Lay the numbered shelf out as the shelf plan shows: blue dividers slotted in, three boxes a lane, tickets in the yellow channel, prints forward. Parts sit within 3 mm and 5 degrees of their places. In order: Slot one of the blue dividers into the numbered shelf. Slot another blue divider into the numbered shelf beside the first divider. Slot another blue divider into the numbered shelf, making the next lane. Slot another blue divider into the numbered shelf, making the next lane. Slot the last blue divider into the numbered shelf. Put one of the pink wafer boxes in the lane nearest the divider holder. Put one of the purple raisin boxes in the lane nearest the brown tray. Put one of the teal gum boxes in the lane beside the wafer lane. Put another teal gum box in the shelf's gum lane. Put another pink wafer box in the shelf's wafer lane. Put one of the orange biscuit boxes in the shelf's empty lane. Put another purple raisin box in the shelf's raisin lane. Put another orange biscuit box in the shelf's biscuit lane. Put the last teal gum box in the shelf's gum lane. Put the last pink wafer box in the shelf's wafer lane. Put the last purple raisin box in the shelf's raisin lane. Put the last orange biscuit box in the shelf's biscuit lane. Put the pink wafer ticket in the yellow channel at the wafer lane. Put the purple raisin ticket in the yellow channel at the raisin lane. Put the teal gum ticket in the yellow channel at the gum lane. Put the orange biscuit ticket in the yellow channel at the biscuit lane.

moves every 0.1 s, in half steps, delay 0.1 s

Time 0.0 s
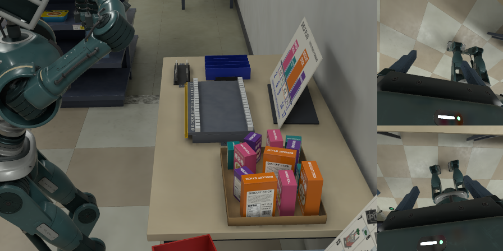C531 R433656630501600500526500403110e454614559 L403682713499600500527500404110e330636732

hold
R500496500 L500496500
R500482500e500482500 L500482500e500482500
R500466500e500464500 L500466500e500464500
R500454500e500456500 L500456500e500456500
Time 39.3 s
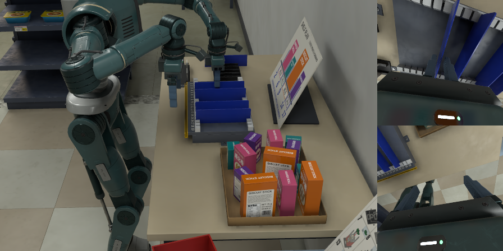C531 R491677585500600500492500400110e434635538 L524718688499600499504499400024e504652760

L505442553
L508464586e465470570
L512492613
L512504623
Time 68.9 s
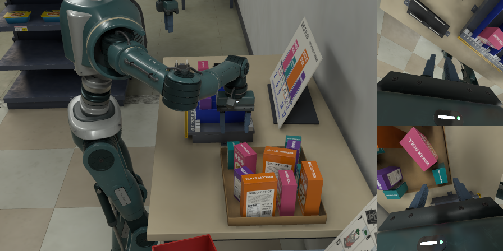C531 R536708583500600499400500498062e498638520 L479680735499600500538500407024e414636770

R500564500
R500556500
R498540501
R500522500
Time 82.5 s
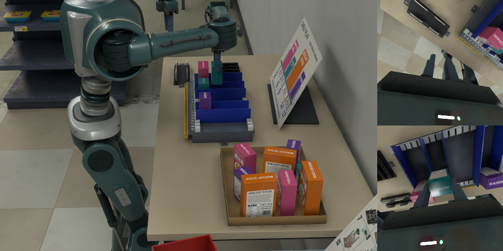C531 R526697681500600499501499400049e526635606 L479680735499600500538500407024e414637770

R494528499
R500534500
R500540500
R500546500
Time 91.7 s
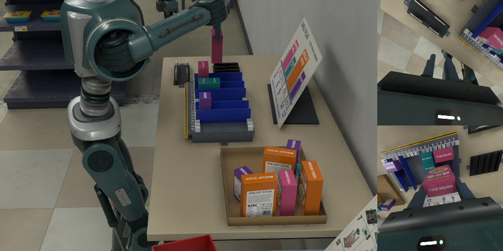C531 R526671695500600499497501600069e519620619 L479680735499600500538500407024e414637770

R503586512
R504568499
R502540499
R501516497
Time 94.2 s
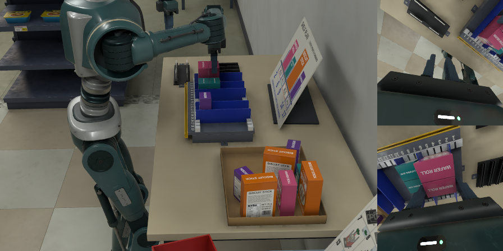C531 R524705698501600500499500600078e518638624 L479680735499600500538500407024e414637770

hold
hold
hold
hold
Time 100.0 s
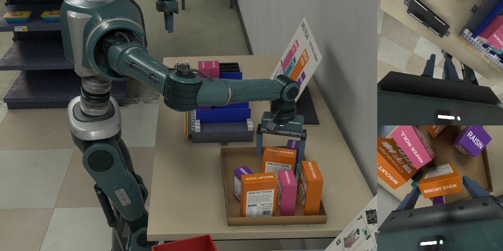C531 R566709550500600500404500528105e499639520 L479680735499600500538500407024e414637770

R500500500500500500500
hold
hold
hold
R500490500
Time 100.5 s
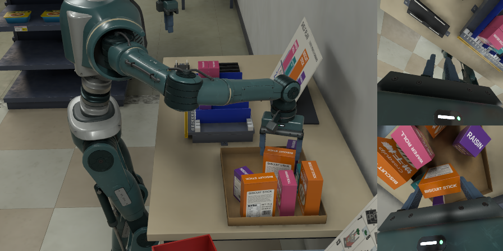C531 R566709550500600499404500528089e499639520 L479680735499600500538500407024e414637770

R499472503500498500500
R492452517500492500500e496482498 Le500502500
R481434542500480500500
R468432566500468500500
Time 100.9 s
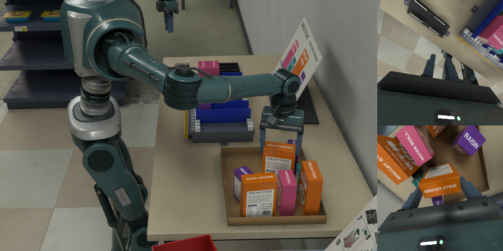C531 R565703552500600500403500526089e498637520 L479680734499600500538500407024e414637770

R459446586500458500500
R455456597500452500500
R454458599498450501500
R452458600499452503500e531478527
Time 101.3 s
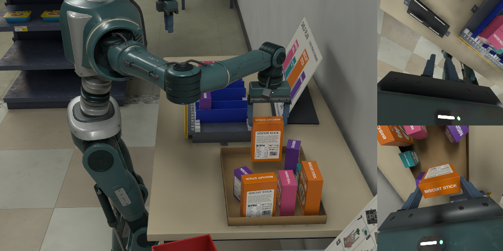C531 R557690570501600499400501496089e500634521 L479680734499600500538500407024e414637770

R452458600501452502500e537476536
R454458599500452500500e539478539
R454458599500452500500e542476547
R454458599501452502500e542470554
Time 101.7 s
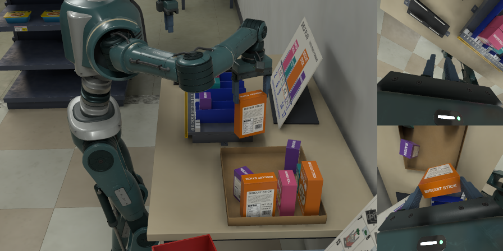C531 R547681592501600498408500460089e508629529 L479680735499600500538500407024e414637770

R453458598501452502500
R454456599500452500500
R454458599500452500500
R454458599501452502500
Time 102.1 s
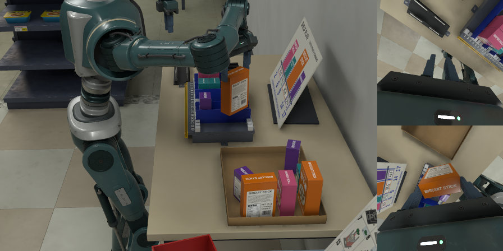C531 R537672614501600498429499429089e517622542 L479680734499600500538500407024e414637770

R456458598501452502500e528466587
R456458598500452500500e522462592
R454456599500452500500
R453458598500452500500
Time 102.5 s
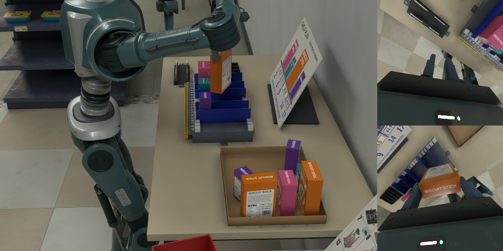C531 R527662636501600498460499408089e524615562 L479680734499600500538500407024e414637770

R454462599503450501500
R461496585503458501500
R474552557500474500500
R488592528500486500500e512538528
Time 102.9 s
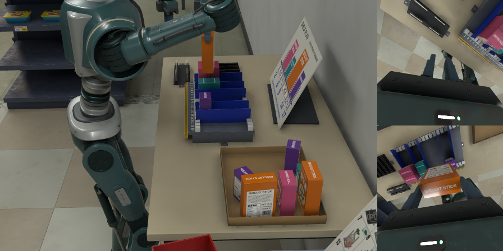C531 R517656657501600499495499400089e525612584 L479680735499600500538500407024e414637770

R497604509e513544508
R498590501
R499566498
R502538499
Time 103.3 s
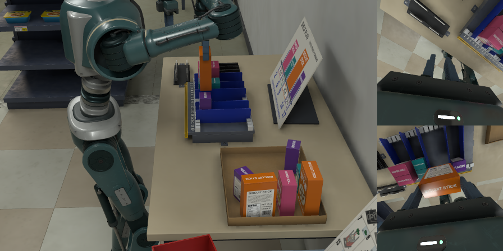C531 R515677661501600499501499400089e528621588 L479680734499600500537500407024e414637770

hold
R499502498
hold
hold
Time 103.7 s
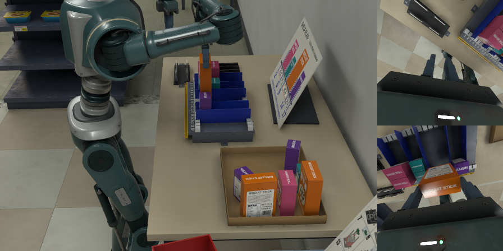C531 R515682661501600499501499400089e529623588 L479680735499600500537500407024e414637770

hold
R501510502
R501522502501500502500
R501530502
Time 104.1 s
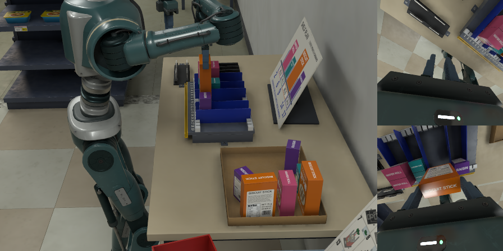C531 R515683661501600499501499400089e529624588 L479680735499600500538500407024e414637770

R500534500
R500540500
R500544500
R500538500
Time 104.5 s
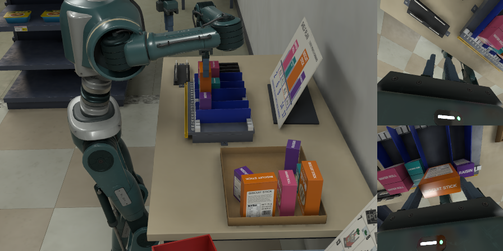C531 R515692661500600499501499400089e529628588 L479680735499600500538500407024e414637770

R497528499
R496520501
R496514501
hold
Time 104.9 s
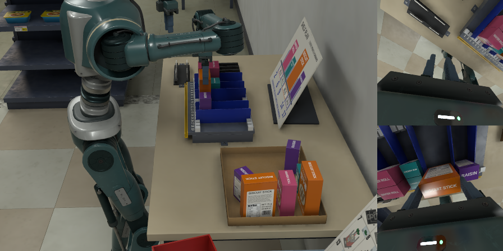C531 R515698661500600499501499400089e530632589 L479680735499600500538500407024e414637770

R500502500
R500500500
hold
R500500500500502500513
hold
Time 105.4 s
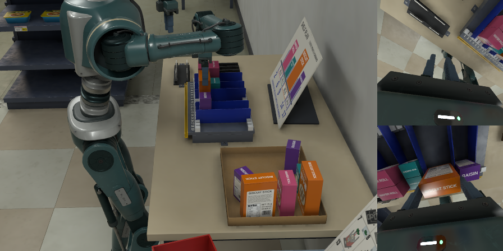C531 R515698661500600499501499400089e530632589 L479680735499600500538500407024e414637770

hold
hold
R500496500
R500480500
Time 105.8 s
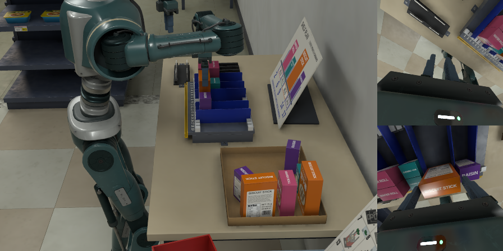C531 R515698661500600499500499400102e530632589 L479680735499600500538500407024e414637770

R502458499
R504430495
R511414485
R534442455500504500500e495466447
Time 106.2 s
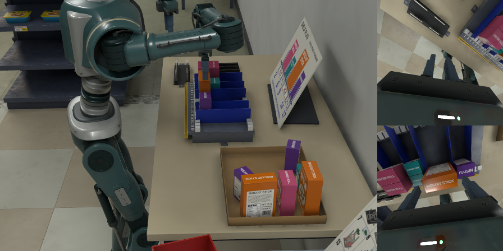C531 R515689661500600499500499400102e529628587 L479680735499600500538500407024e414637770

R559486423500508500500
R572514410500508500500
R573526409500508500500
R572530410500510500500
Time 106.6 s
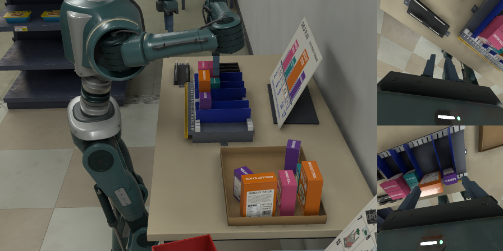C531 R526683646500600500496500400102e528625571 L479680734499600500538500407024e414637770

R572530410499510498500
R570530408497510499500
R572530407500510500500e474516433
R572530410500510500500e474510445
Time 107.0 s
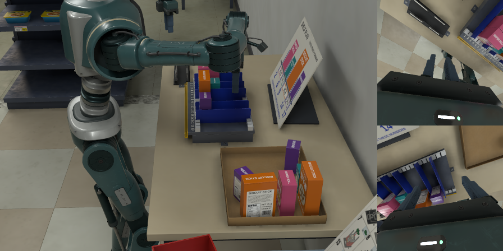C531 R542689626500600499488499401102e524630553 L479680735499600500538500407024e414637770

R572530410499508498500
R572528410499508498500
R573528409500510500500
R572530410500510500500
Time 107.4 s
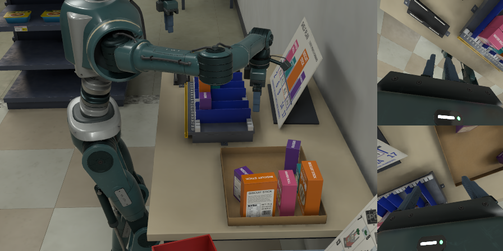C531 R558696605500600500482500402102e518633542 L479680735499600500538500407024e414638770

R572530410499510498500
R571528413499510498500
R566526419499508498500
R549520440499506498500e502504503
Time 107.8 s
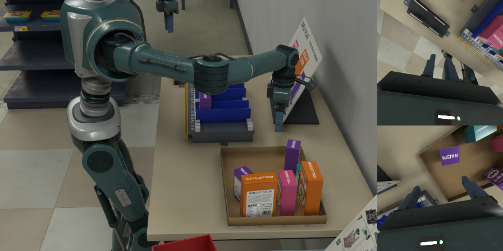C531 R573703585500600500474500403102e516637538 L479680735499600500538500407024e414638770

R532512461
R516506481500502500500
hold
hold
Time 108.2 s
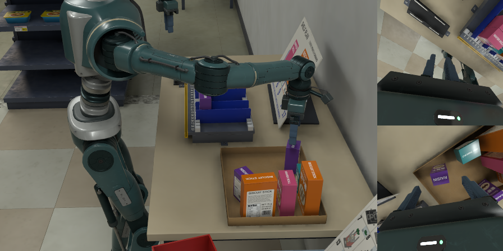C531 R581706575500600499471499404102e517638539 L479680735499600500538500407024e414637770

hold
R500514500499500498464
R500530500
R498542501
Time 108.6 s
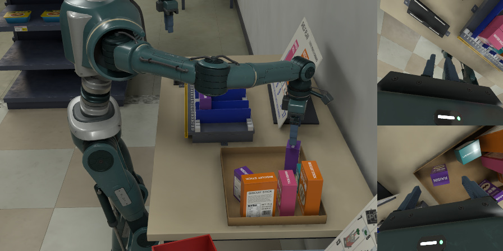C531 R581707575500600499471499404098e517639539 L479680735499600500538500407024e414637770

R500546500
R500540500
R500530500
R500518500
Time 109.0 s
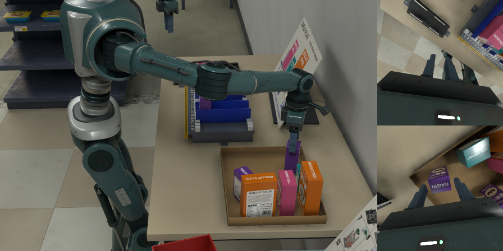C531 R581716575500600499471499404066e517642540 L479680735499600500538500407024e414637770

hold
hold
hold
R500498500500500500479
hold
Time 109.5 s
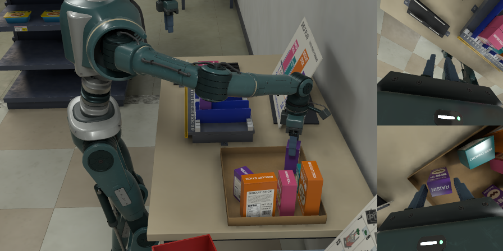C531 R581718575500600499471499404066e518643540 L479680735499600500538500407024e414637770

hold
hold
hold
hold
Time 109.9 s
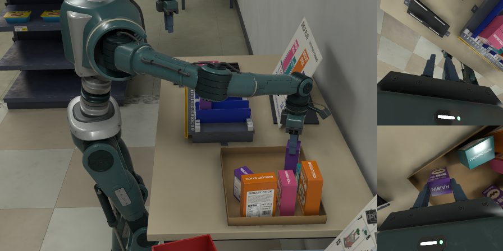C531 R581718575500600499471499404049e518643540 L479680735499600500538500407024e414637770

R500490500
R498472501500502500500
R489452515500516500500
R470440535500542500500
R457446551500564500500
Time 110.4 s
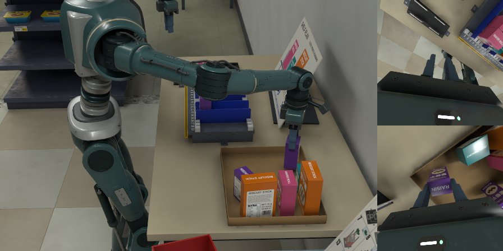C531 R580713577501600499466499406049e517641539 L479680734499600500538500407024e414637770

R449462559501574502500e498478497 Le499500498
R445474564501580502500e501482502
R446476566501584502500e505488507
R444476567502584499500e508490512
